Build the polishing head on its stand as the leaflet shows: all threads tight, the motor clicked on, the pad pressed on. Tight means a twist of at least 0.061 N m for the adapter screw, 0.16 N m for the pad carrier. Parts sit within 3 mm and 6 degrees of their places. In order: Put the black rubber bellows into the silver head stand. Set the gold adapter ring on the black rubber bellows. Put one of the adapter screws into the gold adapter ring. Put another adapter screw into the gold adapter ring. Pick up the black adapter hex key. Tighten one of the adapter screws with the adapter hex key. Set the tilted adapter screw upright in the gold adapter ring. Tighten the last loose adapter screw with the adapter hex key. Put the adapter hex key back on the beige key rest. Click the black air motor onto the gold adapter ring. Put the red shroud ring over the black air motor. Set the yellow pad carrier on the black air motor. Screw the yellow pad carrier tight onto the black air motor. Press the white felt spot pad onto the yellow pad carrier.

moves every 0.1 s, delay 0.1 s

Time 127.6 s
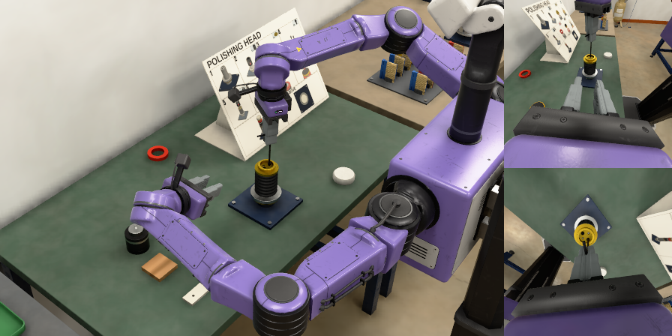C539 R515753588500600500476500597004e592696623 L483747540548538579581516443025e515725437

R500501501501572500500
R500501501501572500500
R500501501500572500500
R500501501500572500500
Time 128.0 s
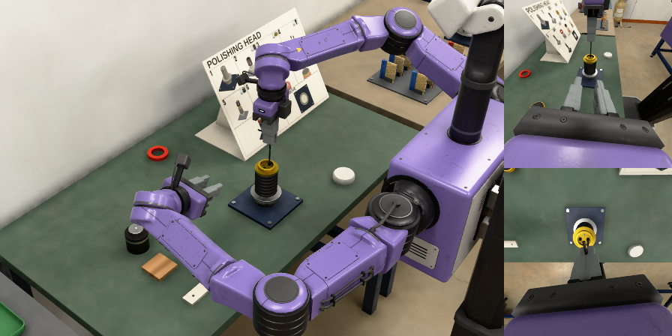C539 R515753588500600500565500576004e591697624 L483747540548538579581516443025e515725437

R501501501500572500500
R501501501501572500500e500500500
R501501501501572500500
R501501501500572500500
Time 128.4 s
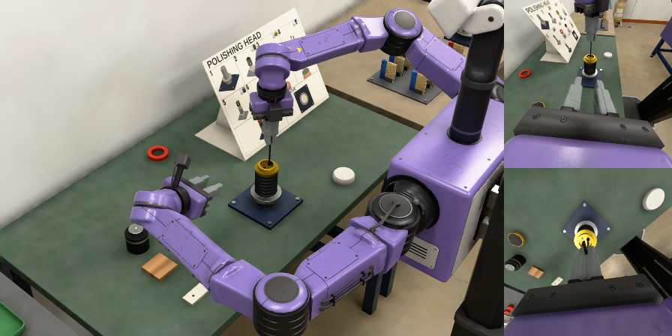C539 R515753588500600500600500501004e592697624 L483747540548538579581516443025e515725437

R501501501500572500500
R501501501500572500500
R500501500500571499500
R500501500500563499500
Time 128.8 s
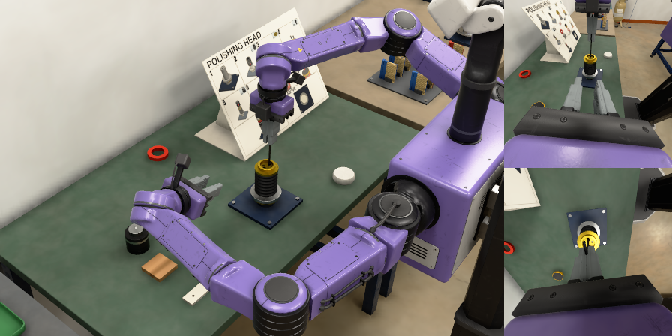C539 R516753588499600500567500426004e591698625 L483747540548538579581516443025e515725437

R500501500500551499500
R501498500
R501496500500508500500
R501495500500486500500
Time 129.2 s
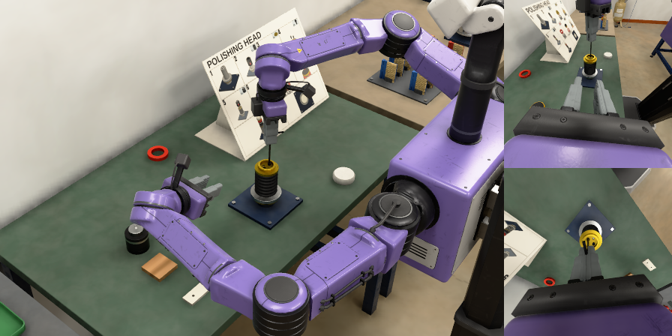C539 R516753588500600500519500402004e591699625 L483747540548538579581516443025e515725437

R501495500500468500500
R500497500500451500500
R500498501500438500500
R499498501500431500500
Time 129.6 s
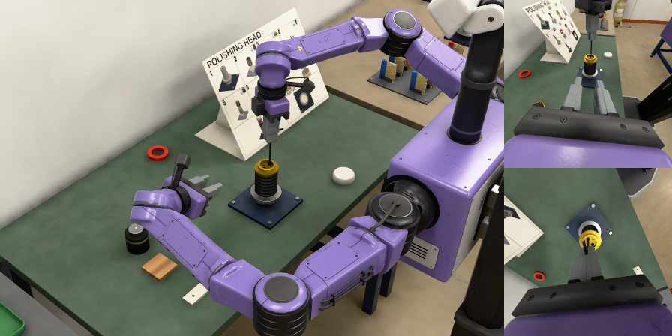C539 R516752588500600500555500417004e591698624 L483746540548538579581516443025e515725437

R500498501500428500500
R500498500500427500500
R500498500500427500500
R500498500500427500500
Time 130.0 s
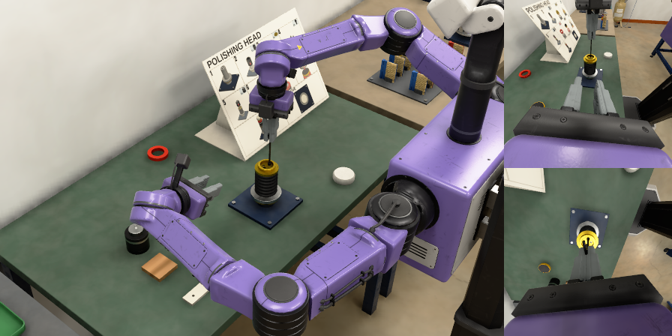C539 R516751588500600500599500486004e592696624 L483747540548538579581516443025e515725437

R499498500500427500500
R499499500500427500500
R500499500500427500500
R500500500500426500500
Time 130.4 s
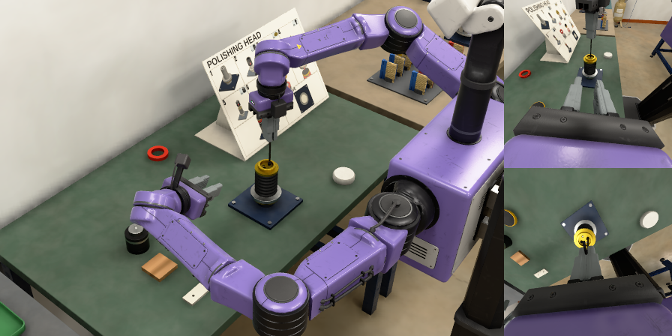C539 R515751588501600500576499566004e592695623 L483747540548538579581516443025e515725437

R501500499500426500500
R500500500500426500500
R500500500500427500500
R500500500499427500500
